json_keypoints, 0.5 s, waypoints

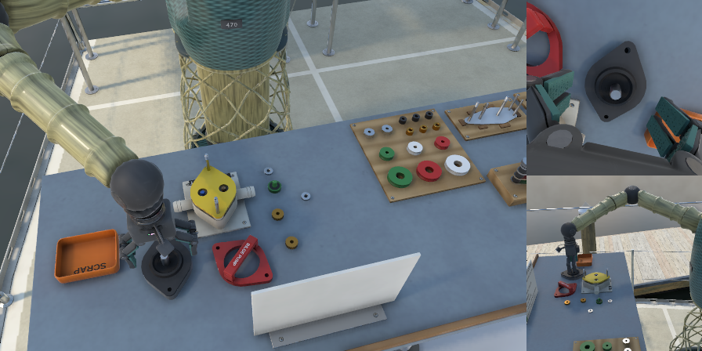R 846 -186 67, 0 0 -100, 14 -99 0, 112. Base. Camera 1305 -17 879, -62 6 -78, 10 100 0
{"arm": {"points": [845.9, -185.8, 187.3, 836.9, -120.2, 67.4, 854.8, -251.0, 67.2]}, "base": [0.0, 0.0, 0.000]}

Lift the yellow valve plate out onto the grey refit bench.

{"arm": {"points": [773.9, -134.7, 249.6, 764.6, -69.3, 129.6, 782.6, -200.1, 129.6]}}
